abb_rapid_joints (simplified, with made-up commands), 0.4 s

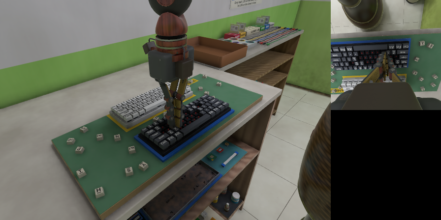R joints -45 19 32 99 0 30 -144, 390 366 67, 0 0 -100, -17 99 0, 0. Torso joints 254. Camera 46 595 364, 72 -43 -54, -53 -85 -3
MoveAbsJ [-45.5,19.2,32.1,99.1,-0.1,29.9,-144.1], v10, fine, tool0;
g_MoveTo 0.0;
Set_torso [253.9];

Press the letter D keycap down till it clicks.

MoveAbsJ [-46.8,16.8,31.1,100.0,0.1,31.7,-142.0], v80, fine, tool0;
g_MoveTo 22.0;
